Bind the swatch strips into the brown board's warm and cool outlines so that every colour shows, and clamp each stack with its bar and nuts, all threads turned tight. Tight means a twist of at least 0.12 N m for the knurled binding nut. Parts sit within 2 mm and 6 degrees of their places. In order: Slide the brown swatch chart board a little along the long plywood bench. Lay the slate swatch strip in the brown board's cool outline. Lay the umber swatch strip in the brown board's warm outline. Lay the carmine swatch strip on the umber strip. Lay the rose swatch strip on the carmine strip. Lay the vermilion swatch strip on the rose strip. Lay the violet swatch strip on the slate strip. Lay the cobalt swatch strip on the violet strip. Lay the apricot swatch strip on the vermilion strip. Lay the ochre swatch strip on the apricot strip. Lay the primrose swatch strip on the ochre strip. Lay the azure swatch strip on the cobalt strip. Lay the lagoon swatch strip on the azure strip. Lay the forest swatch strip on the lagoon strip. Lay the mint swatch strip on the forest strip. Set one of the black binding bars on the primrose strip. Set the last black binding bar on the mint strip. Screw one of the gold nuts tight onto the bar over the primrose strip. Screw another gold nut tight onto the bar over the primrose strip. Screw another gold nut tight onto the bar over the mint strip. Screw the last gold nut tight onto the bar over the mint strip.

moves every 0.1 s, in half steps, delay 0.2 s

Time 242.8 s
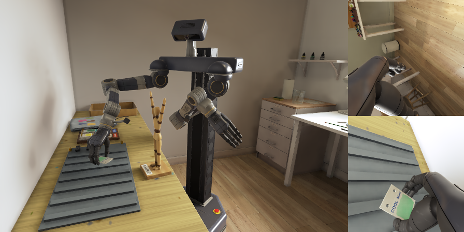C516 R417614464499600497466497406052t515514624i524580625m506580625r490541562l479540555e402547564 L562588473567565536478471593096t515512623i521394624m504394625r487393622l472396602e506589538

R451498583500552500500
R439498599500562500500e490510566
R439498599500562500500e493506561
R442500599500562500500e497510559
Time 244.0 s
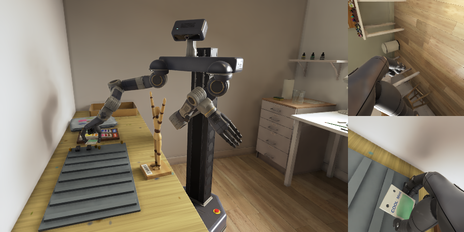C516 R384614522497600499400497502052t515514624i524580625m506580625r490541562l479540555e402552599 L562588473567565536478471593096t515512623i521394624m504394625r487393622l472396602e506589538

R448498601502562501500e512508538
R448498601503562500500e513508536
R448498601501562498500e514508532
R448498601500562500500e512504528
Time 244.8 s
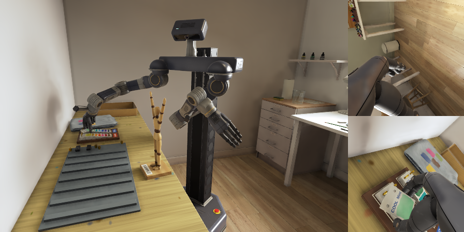C516 R359614570499600502448497586052t515514624i524580625m506580625r490541562l479540555e408555614 L562588473567565536478471593096t515512623i521394624m504394625r487393622l472396602e506589538

R462504581500532500500e509498519
R474508558502516501500
R484512533
R495508514
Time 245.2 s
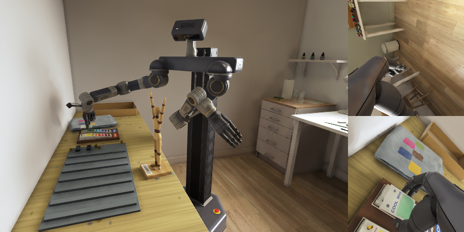C516 R352616586500600503467497594052t515514624i524580625m506580625r490541562l479540555e410555618 L562588473567565536478471593096t515512623i521394624m504394625r487393622l472396602e506589538

R500502503
hold
hold
R503502500500502497500
R503506500499504494500
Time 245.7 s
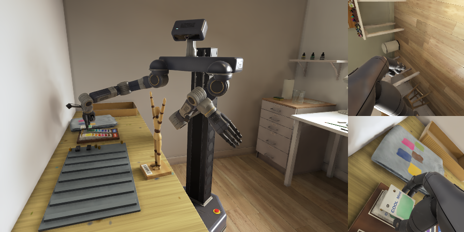C516 R351617587499600503467497594052t515514624i524580625m506580625r490541562l479540555e411556619 L562588473567565536478471593096t515512623i521394624m504394625r487393622l472396602e506589538

R503506500
R503504500500500497500
hold
R503500500
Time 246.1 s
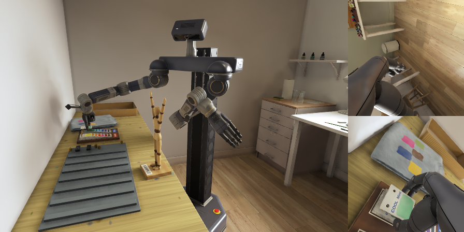C516 R351618587502600503468498595052t515514624i524580625m506580625r490541562l479540555e410557617 L562588473567565536478471593096t515512623i521394624m504394625r487393622l472396602e506589538

R502502501
R500502503
R502502501
hold
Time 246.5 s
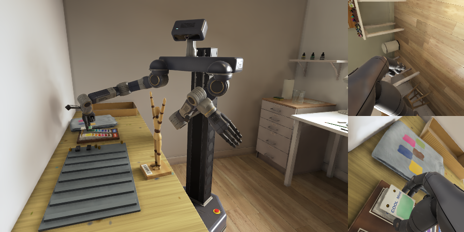C516 R351619587503600502468499595052t515514624i524580625m506580625r490541562l479540555e410557617 L562588473567565536478471593096t515512623i521394624m504394625r487393622l472396602e506589538

hold
hold
R503504500
R503510500
R503510500
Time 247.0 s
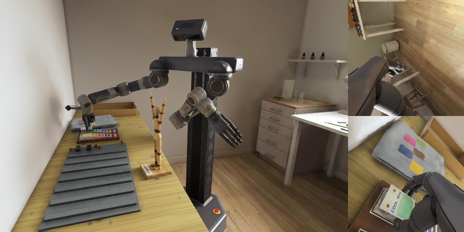C516 R351620587503600502468499595052t515514624i524580625m506580625r490541562l479540555e410557617 L562588473567565536478471593096t515512623i521394624m504394625r487393622l472396602e506589538

R502508501
R502506501
R503502502
R504500501
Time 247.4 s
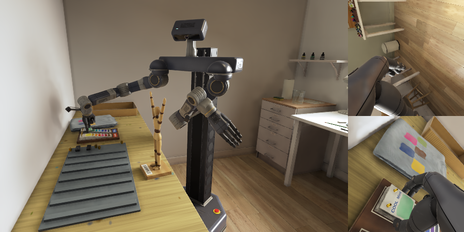C516 R351623587503600503468499595052t515514624i524580625m506580625r490541562l479540555e411559617 L562588473567565536478471593096t515512623i521394624m504394625r487393622l472396602e506589538

R506502499
R503502500
R500502500t500502500
Rt500501500i500499500m500499500
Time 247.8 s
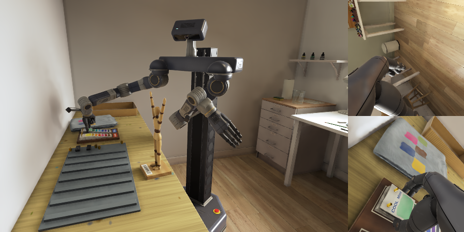C516 R351623587503600503468499595052t516514624i524580625m506580625r490541562l479540555e411559617 L562588473567565536478471593096t515512623i521394624m504394625r487393622l472396602e506589538

R503500500t500499500i500501500m500501500
Rt500498500i500503500m500503500
Rt500496500i500504500m500504500
hold
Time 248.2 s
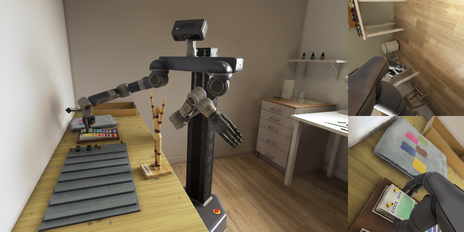C516 R351624587503600502468499595053t515513624i524581625m506581625r490541562l479540555e411559616 L562588473567565536478471593096t515512623i521394624m504394625r487393622l472396602e506589538

Rr500500502l500500502
R502496501l500499502
R502484501l500499503
R503468500t500505500i500495501m500496500r500499503l500499503e495482504
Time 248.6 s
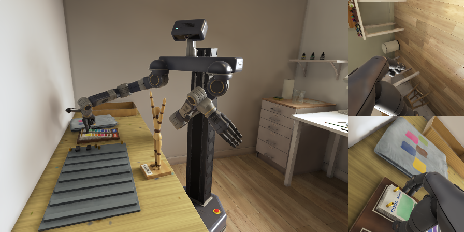C516 R351623587503600503468499595060t515509624i524584625m506584625r490541563l479540557e411559616 L562588473567565536478471593096t515512623i521394624m504394625r487393622l472396602e506589538

R506458492500498500500t500512500i500487501m500488500e493476503
R513456482502492501500m500488500
R523470457500474500500t500511500i500489500m500488500
R534484435499452502500t500503500m500495500
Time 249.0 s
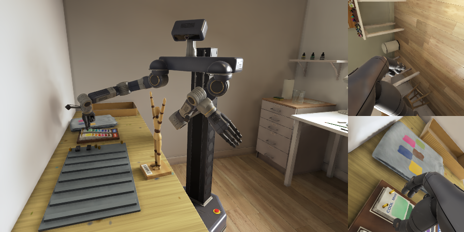C516 R352616584502600503465498594041t515518625i524574626m506575625r490540566l479539560e410555617 L562588473567565536478471593096t515512623i521394624m504394625r487393622l472396602e506589538

R542494417499434502500t500503500m500496500e501490508
R546498408499426502500t500499500i500498500m500499500e498486503
R549498403499422502500t500503499i499498499m500498499r500500499l500500498e497488500
R551498401499420502500t500503500i499500500m500499500r499500500l501500500e497490498
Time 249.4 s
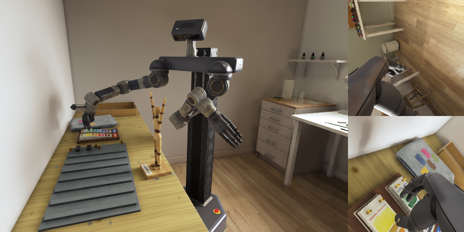C516 R360614567500600503428498569031t515523625i524568626m506569625r490540566l479539560e410553619 L562588473567565536478471593096t515512623i521394624m504394625r487393622l472396602e506589538

R548498402499420502500i500501500e495490497
R548498402497422500500r500500501l500500501e493490493
R549498403497422500500e493488490
R547502406497426500500e492492487
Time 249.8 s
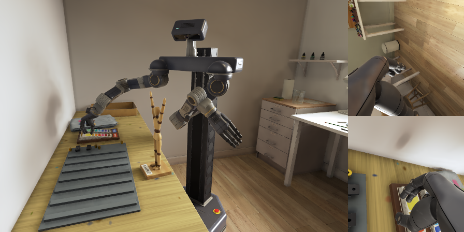C516 R371614542497600502400497508028t516526625i524568626m506568625r490540566l479539560e409551617 L562588473567565536478471593096t515512623i521394624m504394625r487393622l472396602e506589538

R540510420497442500500m500501500e491500479
R530522440497464500500e491510474
R516530467497484500500
R508530489498496499500
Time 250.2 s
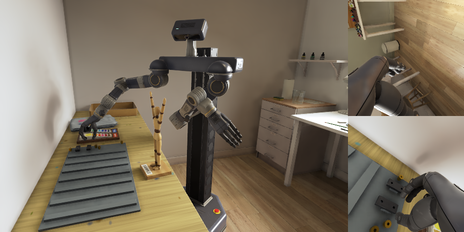C516 R378618526497600500405497470028t516526625i524569626m506569625r490540566l478539560e407550613 L562588473567565536478471593096t515512623i521394624m504394625r487393622l472396602e506589538

R503516500
R502504501
hold
hold
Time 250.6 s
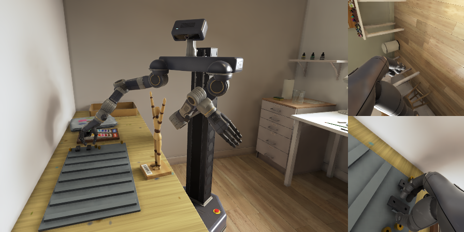C516 R379621526497600499405497470028t516526625i524569626m506569625r490540566l478539560e407553612 L562588473567565536478471593096t515512623i521394624m504394625r487393622l472396602e506588538

R494502498
R487506498
R491512499500498500500
R500514500
R502516501
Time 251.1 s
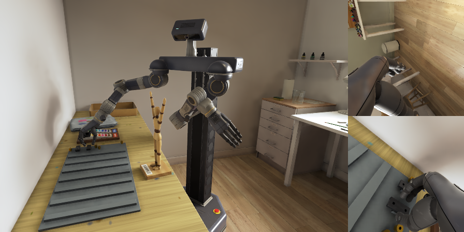C516 R377623525498600499405497469028t516526625i524569626m506569625r490540566l478539560e407554611 L562588473567565536478471593096t515512623i521394624m504394625r487393622l472396602e506588538

R502514501
R503510500
R503504500
hold
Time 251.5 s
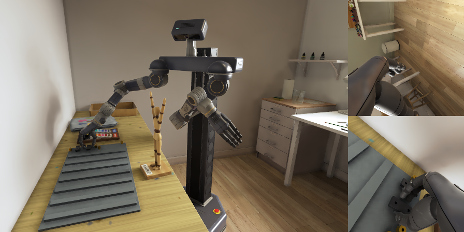C516 R376626526498600499405497469028t516526625i524569626m506569625r490540566l478539560e407556611 L562588473567565536478471593096t515512623i521394624m504394625r487393622l472396602e506588538

R502500501
Rt499505500i500495500m500496500
Ri500494500m500495500
Rt500505500i500494500m500495500
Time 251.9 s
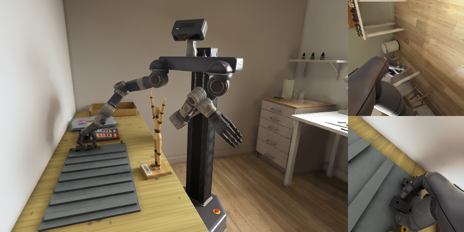C516 R376627525498600499405497469028t516526625i524569626m506569625r490540566l478539560e407556611 L562588473567565536478471593096t515512623i521394624m504394625r487393622l472396602e506588538

Rt500505500i500495500m500495500
Rt501504499i499498499m500499499r500500499
Rt501510497i499496498m500497498r500500497l501501498
Rt501515495i499494497m500495497
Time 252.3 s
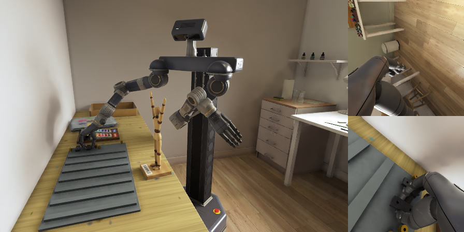C516 R376627526497600499405497469019t515529625i524563626m506564626r490540566l478539560e407556611 L562588473567565536478471593096t515512623i521394624m504394625r487393622l472396602e506588538

Ri499493498r500500497l501500497
Ri499492498m499493498r500500497l501500497
Rr500500497
R503494500r500500497l500500498
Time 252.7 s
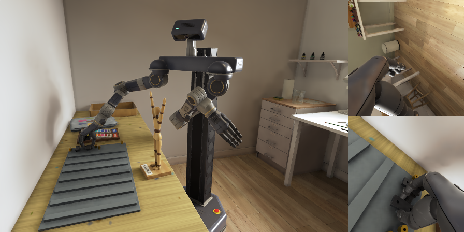C516 R376627526497600499405497469017t515531624i524563625m507564625r490540563l479539557e407556611 L562588473567565536478471593096t515512623i521394624m504394625r487393622l472396602e506588538

R503484500r500500497l500500498e496488499
R502470501e494480501
R497456508r500501497l500501498e496470509
R490450517
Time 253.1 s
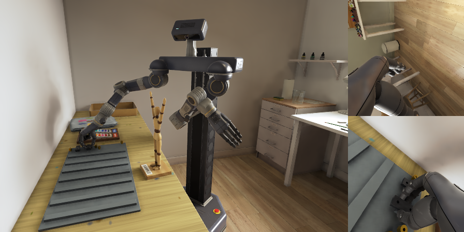C516 R376625525497600499405497469017t515531624i524563625m506564625r491540559l479540554e407554611 L562588473567565536478471593096t515512623i521394624m504394625r487393622l472396602e506589538

R480456535
R469468551r499501499l500501498
R455482566e523474553
R447492578500498500500e530474558
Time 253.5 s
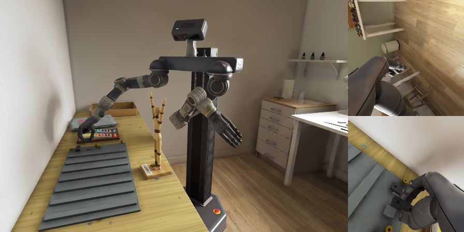C516 R372615533497600499405497469017t515531624i524563625m506563625r490541557l479541552e409548619 L562588473567565536478471593096t515512623i521394624m504394625r487393622l472396602e506589538

R444498583r500501499e532478555
R445500581500498500500e531482546
R448500576e525480535
R455498566e520484527
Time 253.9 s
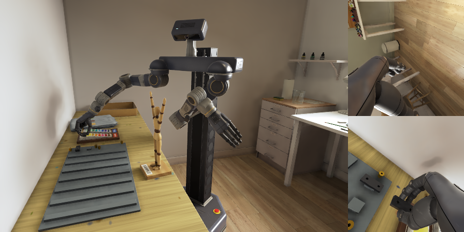C516 R361614548498600499405497468017t515531624i524563625m506563625r490542556l478541551e416543630 L562588473567565536478471593096t515512623i521394624m504394625r487393622l472396602e506589538

R468502548e514494518
R481506531e509498511
R492504514e504498505
R499500504
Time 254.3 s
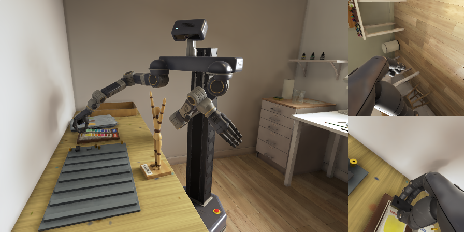C516 R352615561498600499405497467017t515531624i524563625m506563625r490542556l478541551e419540634 L562588473567565536478471593096t515512623i521394624m504394625r487393622l472396602e506589538

hold
hold
R501502498
R501506496500502503500
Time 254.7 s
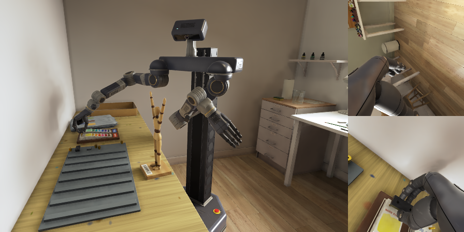C516 R351616562498600499405497468017t515531624i524563625m506563625r490542556l478541551e419540634 L562588473567565536478471593096t515512623i521394624m504394625r487393622l472396602e506589538

R502506497
R503504500500502500500
R502502501
R503502500
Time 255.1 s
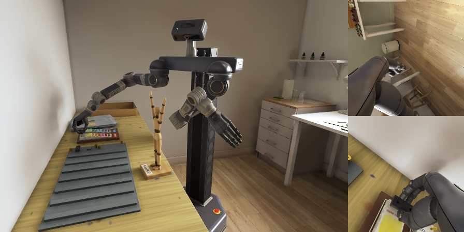C516 R351617562497600499405497469017t515531624i524563625m506563625r490542556l478541551e419542634 L562588473567565536478471593096t515512623i521394624m504394625r487393622l472396602e506589538

R503502500
R502502501
R502502501
hold
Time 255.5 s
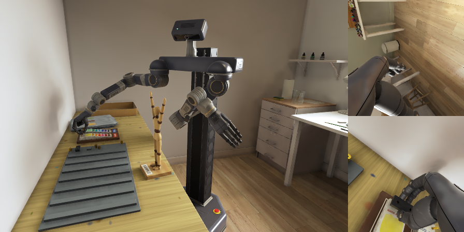C516 R351618562497600499405497469017t515531624i524563625m506563625r490542556l478541551e419543634 L562588473567565536478471593096t515512623i521394624m504394625r487393622l472396602e506589538

R503498500
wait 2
R503502500
R503506500
R502506501
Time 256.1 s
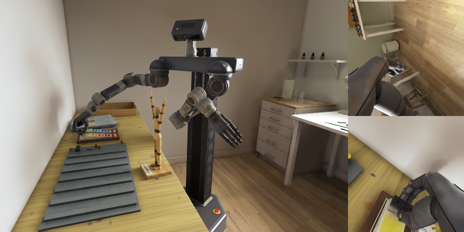C516 R351619562497600499405497469017t515531624i524563625m506563625r490542556l478541551e419543634 L562588473567565536478471593096t515512623i521394624m504394625r487393622l472396602e506589538

R502506501
R503508500
R503506500
R502504501
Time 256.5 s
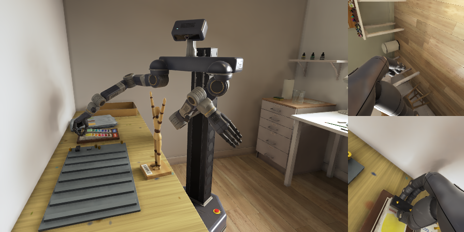C516 R351620562497600499405497469017t514531624i524563625m506563625r490542556l478541551e419545633 L562588473567565536478471593096t515512623i521394624m504394625r487393622l472396602e506589538

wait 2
R503498502
R503494502
hold
R503498500
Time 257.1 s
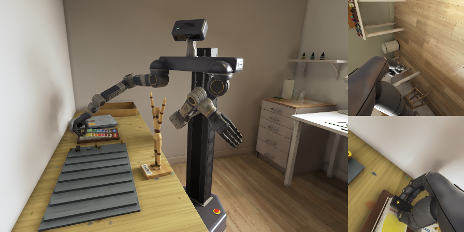C516 R351620562497600499405497469017t514531624i524563625m506563625r490542556l478541551e419544634 L562588473567565536478471593096t515512623i521394624m504394625r487393622l472396602e506589538

R504502501
R504506501
R502504501
hold
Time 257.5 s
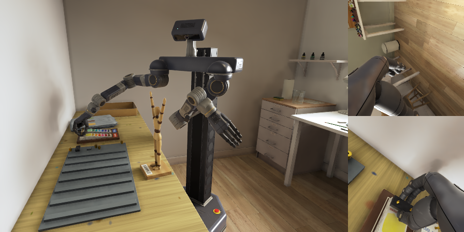C516 R351621562497600499405497469017t514531624i524563625m506563625r490542556l478541551e419545634 L562588473567565536478471593096t515512623i521394624m504394625r487393622l472396602e506589538

hold
Rt501507498i499496499m500497499
Rt501500500i500499500m500499500
Rt500498500i500502500m500502500
Rt500497500i500503500m500503500
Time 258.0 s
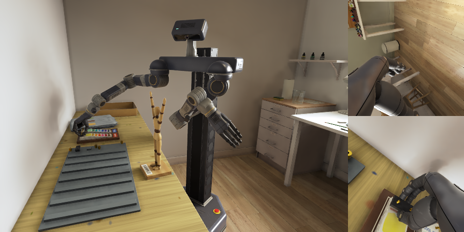C516 R351621562497600499405497469018t515530624i524563625m506564625r490542556l478541551e419545633 L562588473567565536478471593096t515512623i521394624m504394625r487393622l472396602e506589538

Rt500496500i500504500m500504500
Ri500503500m500503500
Rt500496501
hold
